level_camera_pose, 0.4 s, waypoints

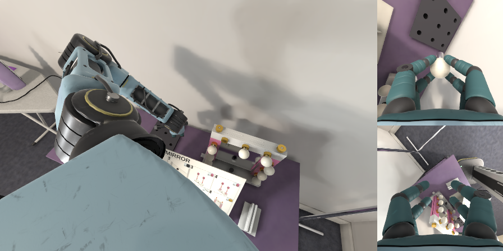R 484 420 -24, 0 100 -1, -84 0 -54, 39, tips 18 -27 131, 19 28 131, -19 27 131, -19 -27 131. L -57 659 433, -4 88 47, -14 -47 87, 13, tips 19 14 130, 19 -15 130, -19 -15 130, -19 16 130. Base. Head 52 56. Camera 1603, 0 83 56, 100 0 0
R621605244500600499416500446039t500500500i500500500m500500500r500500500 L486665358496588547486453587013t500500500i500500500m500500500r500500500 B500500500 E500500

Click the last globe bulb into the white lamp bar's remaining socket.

L498645343478589540533468589000t500491497i500514494m500515494r500486494 E499500
